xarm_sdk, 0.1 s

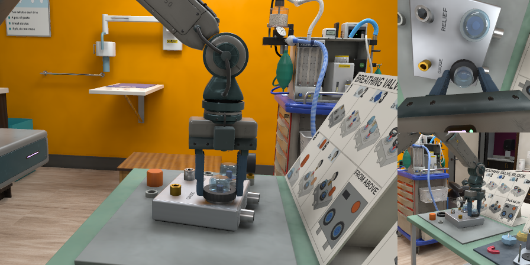R 629 -92 69, 0 0 -100, 99 12 0, 57. Base. Camera 642 -716 290, -8 98 -20, 100 9 3
arm.set_servo_cartesian([629.2, -91.7, 68.9, -179.9, 0.0, 96.9])
arm.set_gripper_position(439)
base.move(0.0, 0.0, 0.0)

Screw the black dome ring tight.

arm.set_servo_cartesian([629.2, -91.6, 69.9, -180.3, 0.3, 68.9])
arm.set_gripper_position(412)
